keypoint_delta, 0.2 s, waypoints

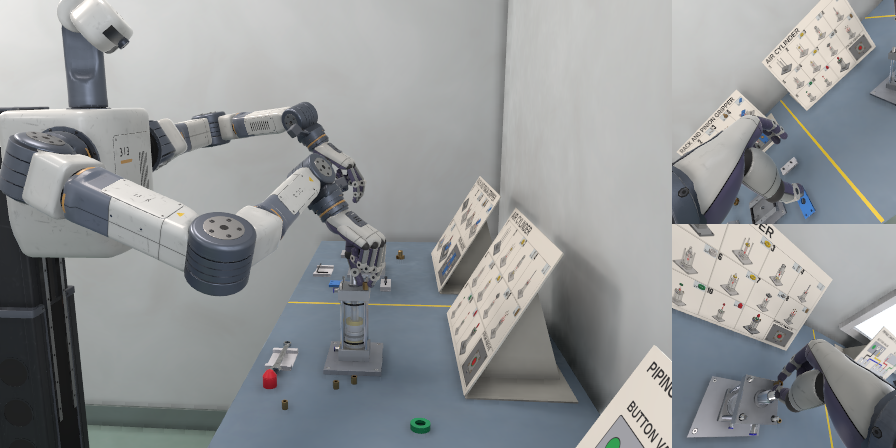R 53 342 1120, 0 100 -1, 91 0 -41, 1, tips 17 36 124, 16 57 125, 7 45 63, -10 42 56, -22 42 51. L 5 244 1522, 0 100 0, -97 0 26, 72, tips 15 -4 124, 23 -90 126, 6 -90 125, -10 -40 66, -21 -39 59. Base. Camera 517, 0 20 98, 100 1 0

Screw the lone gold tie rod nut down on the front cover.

R499501499496500499506500502t500497500i500503500m500500500r500500500l500500500 L500500499504499500495499502t500500500i500500500m500499500r500500500l500500499 B500500500
